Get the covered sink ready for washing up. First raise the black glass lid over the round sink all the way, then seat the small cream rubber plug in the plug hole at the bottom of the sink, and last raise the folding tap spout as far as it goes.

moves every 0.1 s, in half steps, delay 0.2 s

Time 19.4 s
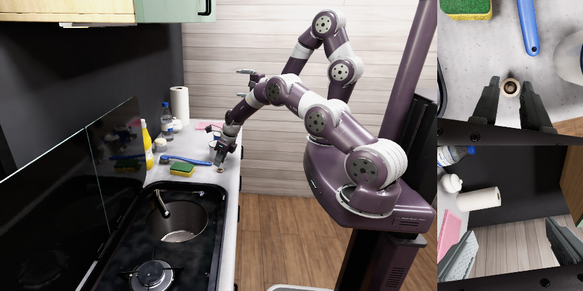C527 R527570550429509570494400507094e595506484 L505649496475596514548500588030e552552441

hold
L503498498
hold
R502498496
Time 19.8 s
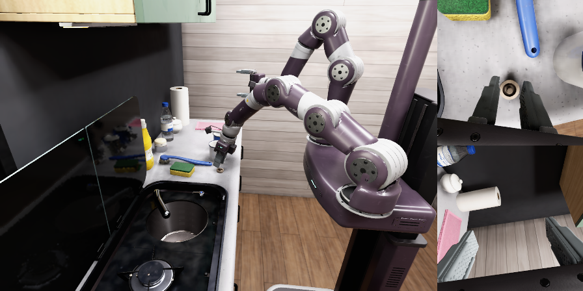C527 R527570550429509570494400507094e595506484 L506649496474596514548500588030e552552441

R503496493
hold
hold
hold
R502498499 L501498497500500500488
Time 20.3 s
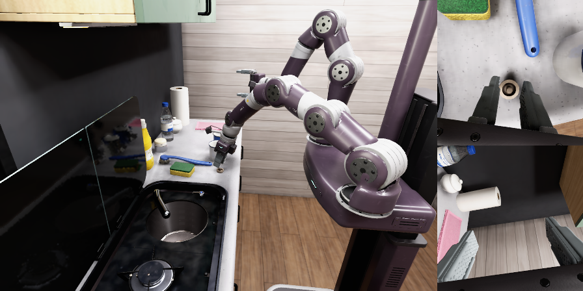C527 R527570550429509570494400507094e596506484 L506649496474596514548500588030e552552441

L503502498
L505506497
R502498496 L505508497
L505508497
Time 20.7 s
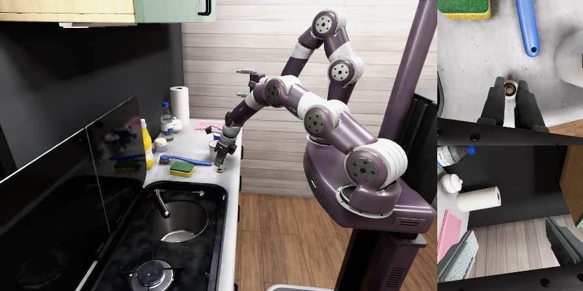C527 R527570550429509570494400507094e595506484 L506650496474596514548500588018e552552441

L505508497
L505508497
L504508495
L502508496
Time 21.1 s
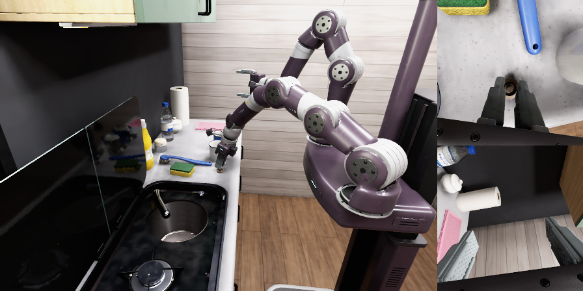C527 R527570550429509570494400507094e595506484 L507652495474596514548500588018e552553441

L502506496
L502506499
L502508499
L501508497
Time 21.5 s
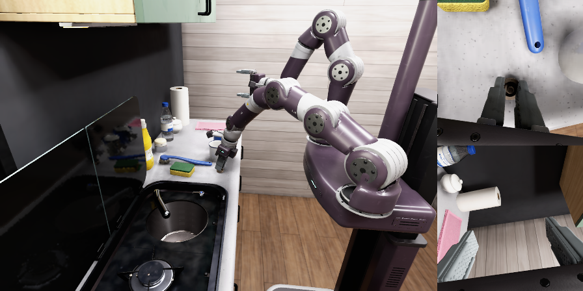C527 R527570550429509570494400507094e595506484 L507653495474596514548500588018e552554442

L502506496
L501498497
hold
hold
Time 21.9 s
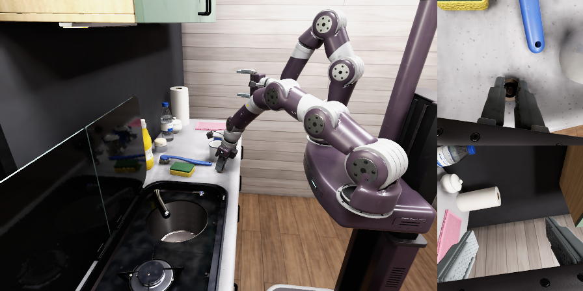C527 R527570550429509570494400507094e595506484 L507654495474596514548500588018e552555442

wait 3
L503498498500500500482
hold
hold
L501498497
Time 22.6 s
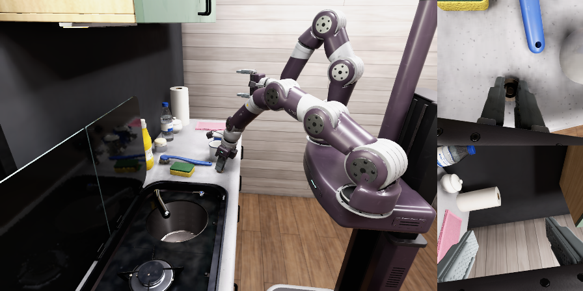C527 R527570550429509570494400507094e595506484 L507654495474596514548500588008e552555442

hold
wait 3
L501498495
hold
hold
